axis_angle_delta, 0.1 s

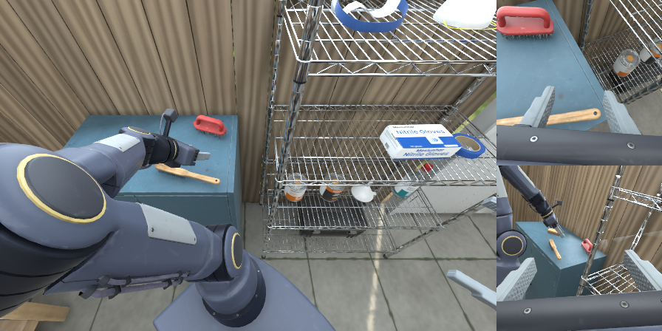R 315 -102 365, -5 100 -7, 94 7 33, 110. L 219 473 173, 68 16 -71, 26 -96 3, 60. Camera 24 54 648, 44 44 -78, 71 -71 0

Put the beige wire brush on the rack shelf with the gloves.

right position: 0.0 0.0 0.0
left position: -0.5 1.1 -1.4; rotation: 0.04 0.04 1.00 10.0
